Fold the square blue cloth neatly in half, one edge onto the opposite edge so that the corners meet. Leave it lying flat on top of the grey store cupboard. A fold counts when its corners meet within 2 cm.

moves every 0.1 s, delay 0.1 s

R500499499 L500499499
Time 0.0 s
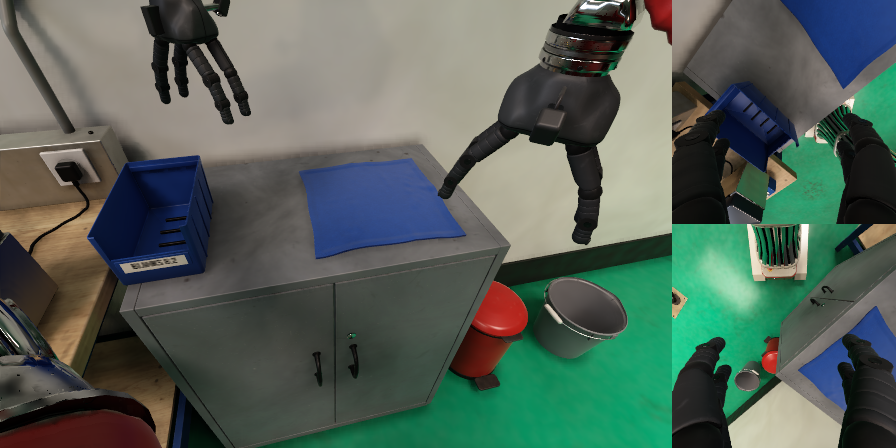C542 R551558329500600500415500553126t518426647i518574647m482574647r482426647e601533273 L444549382500600500585500447126t518574647i518426647m482426647r482574647e395494317

R500502499 L500501499
R500508500e501510501 L500508500e500509501
R500517500e501518502 L499517500e500518501
R500524500e503525502 L499525500e499525502
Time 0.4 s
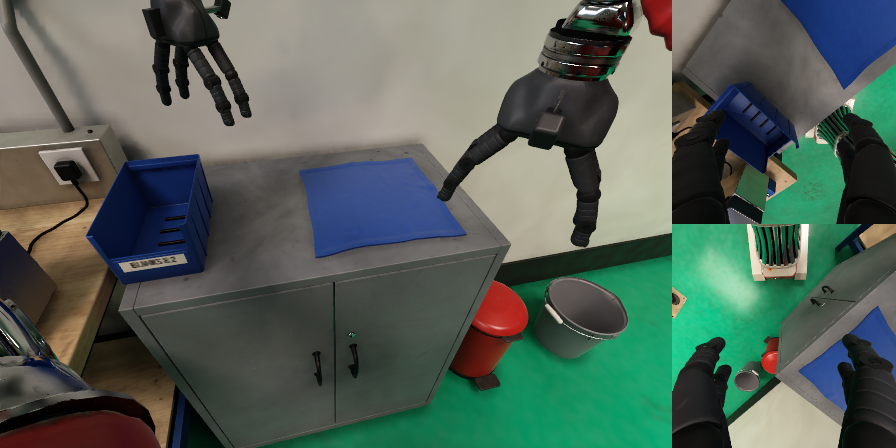C542 R551558328500600500415500553126t518426647i518574647m482574647r482426647e601533273 L444550382500600500585500447126t518574647i518426647m482426647r482574647e395493317

R500526500e503526502 L500526500e498526502
R500523499e503524502 L500523499500500500500e499524502
R499520499e503522502 L500520499e499523501
R499519499e503521503 L499519499e499523501
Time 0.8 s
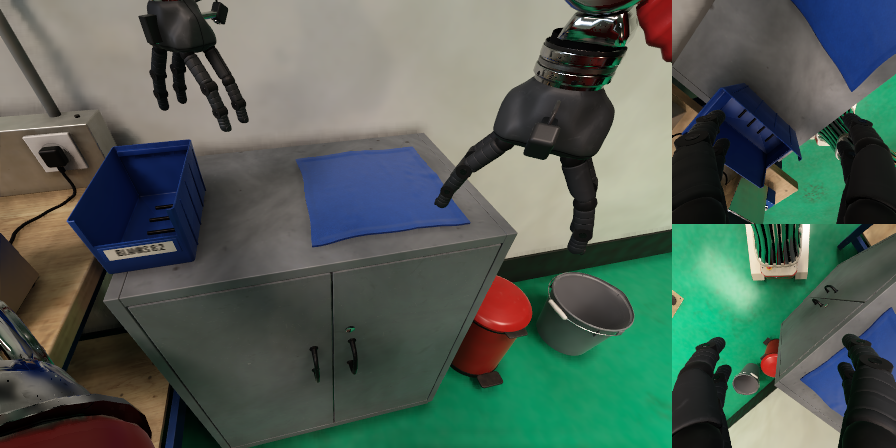C542 R550560327500600500415500553126t518426647i518574647m482574647r482426647e601534272 L443551381500600500585500447126t518574647i518426647m482426647r482574647e393494316

R499518499e502520503 L499518499e498524501
R499512499e502517503 L499512498e499522500
R499503498
hold
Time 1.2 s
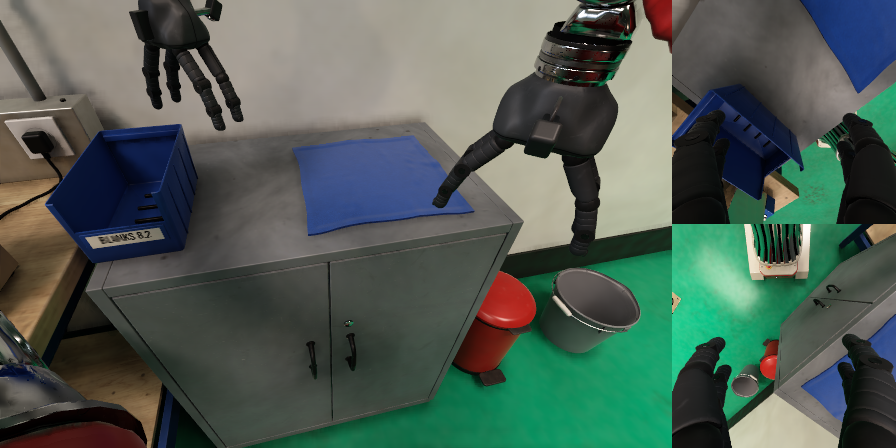C542 R549558325500600500415500553126t518426647i518574647m482574647r482426647e601533271 L442549379500600500585500447126t518574647i518426647m482426647r482574647e392494314

hold
hold
hold
R493500505502497500500t500502500i500498500m500498500r500502500e498494501 L505500506502499499500t500498500i500502500m500502500r500498500
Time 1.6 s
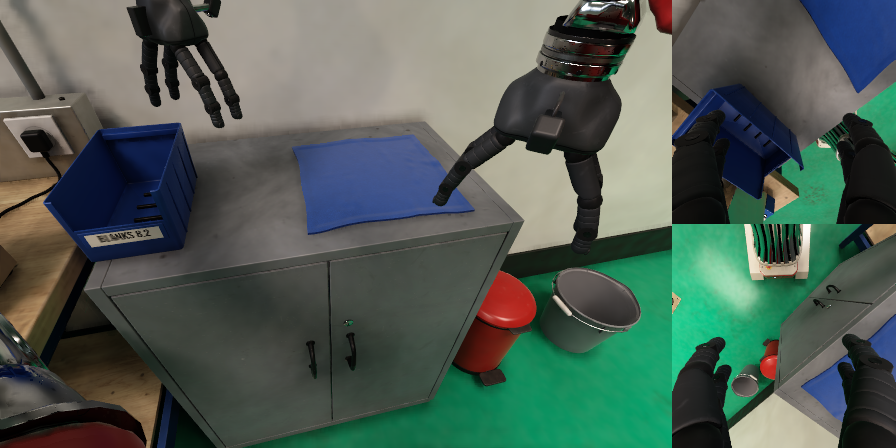C542 R549557325500600500415500553126t518426647i518574647m482574647r482426647e601533272 L442549379500600500585500447126t518574647i518426647m482426647r482574647e392495314

R485499510505494500500t500505500i500495500m500495500r500505500e495487502 L510499512505497498500t500494500i500506500m500506500r500494500
R476500517507490500500t500509500i500492500m500492500r500508500e490481504 L516501520508495497500t500491500i500509500m500509500r500491500
R470501522509487499500t500510500i500490500m500490500r500510500e486476504 L521502527511494497500t500490500i500510500m500510500r500490500
R467504523510486499500t500510500i500490500m500490500r500510500e483481507 L523506529511493497500t500490500i500510500m500510500r500490500
